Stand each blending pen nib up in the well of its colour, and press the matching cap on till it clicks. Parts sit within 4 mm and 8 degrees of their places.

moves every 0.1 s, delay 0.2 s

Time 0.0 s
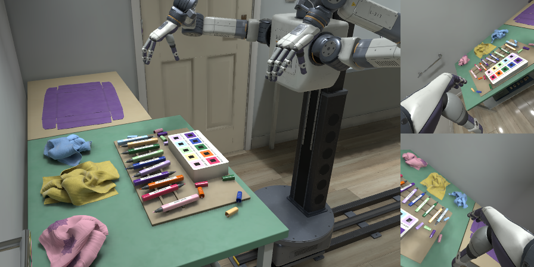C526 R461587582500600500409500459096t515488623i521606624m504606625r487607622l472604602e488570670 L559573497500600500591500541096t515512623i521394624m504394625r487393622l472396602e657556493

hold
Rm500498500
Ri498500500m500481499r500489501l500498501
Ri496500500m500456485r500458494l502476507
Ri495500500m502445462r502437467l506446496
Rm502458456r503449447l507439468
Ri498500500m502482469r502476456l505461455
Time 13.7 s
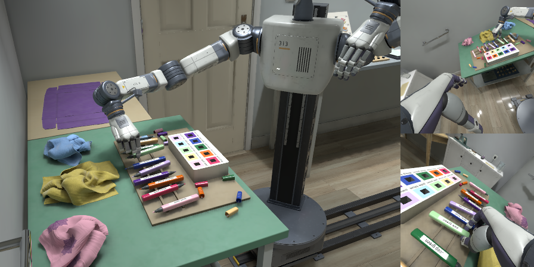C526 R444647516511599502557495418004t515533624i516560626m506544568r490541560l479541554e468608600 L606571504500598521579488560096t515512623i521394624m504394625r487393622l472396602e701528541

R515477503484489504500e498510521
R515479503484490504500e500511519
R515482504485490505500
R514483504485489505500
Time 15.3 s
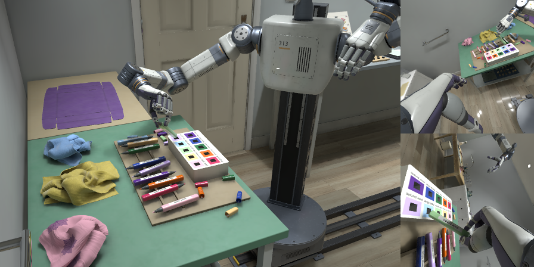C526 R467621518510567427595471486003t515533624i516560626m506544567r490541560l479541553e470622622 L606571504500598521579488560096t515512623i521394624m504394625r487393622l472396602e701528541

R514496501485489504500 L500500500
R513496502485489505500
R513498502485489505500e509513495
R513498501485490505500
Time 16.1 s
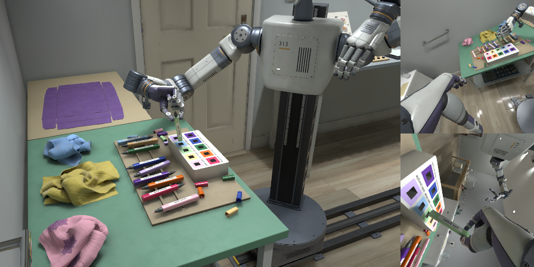C526 R479617518529533410596488526003t515533624i516560626m506544567r490541560l479541553e476631619 L606571504500598521579488560096t515512623i521394624m504394625r487393622l472396602e701528541

R509507500490492504500
R506509500493495503500
R503507500
hold
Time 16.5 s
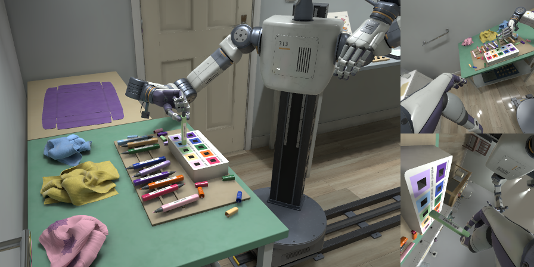C526 R484618519538520410592498538003t515533624i516560626m506544567r490541560l479541553e478633618 L606571504500598521579488560096t515512623i521394624m504394625r487393622l472396602e701528541

hold
R500501500493500498500
R500502500487499496500
R500502501490500496500
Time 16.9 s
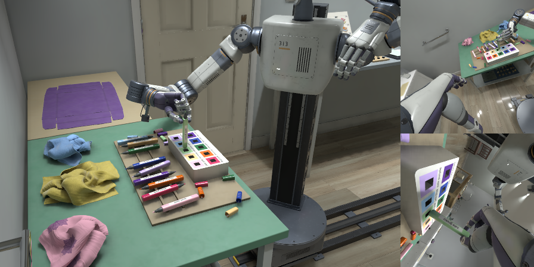C526 R484620519539517410592500540003t515533624i516560626m506544567r490541560l479541553e480635618 L606571504500598521579488560096t515512623i521394624m504394625r487393622l472396602e701528541

hold
hold
R500500500
hold
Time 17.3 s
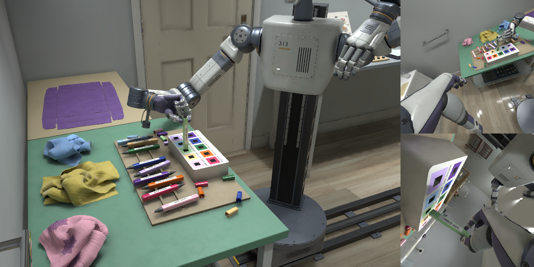C526 R484620519540505408592501540003t515533624i516560626m506544567r490541560l479541553e482637618 L606571504500598521579488560096t515512623i521394624m504394625r487393622l472396602e701528541

R500501500500499500500
R500503500499499500500
R500505500
R500508500
R500507500
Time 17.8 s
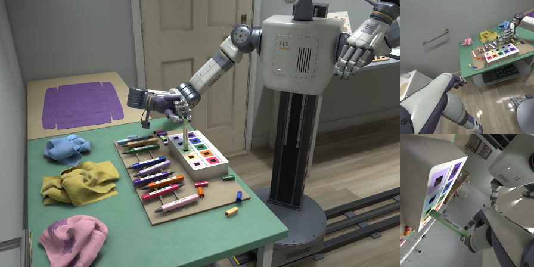C526 R484621519541504409591501541003t515533624i516560626m506544567r490541560l479541553e482637617 L606571504500598521579488560096t515512623i521394624m504394625r487393622l472396602e701528541

hold
hold
hold
R500511500
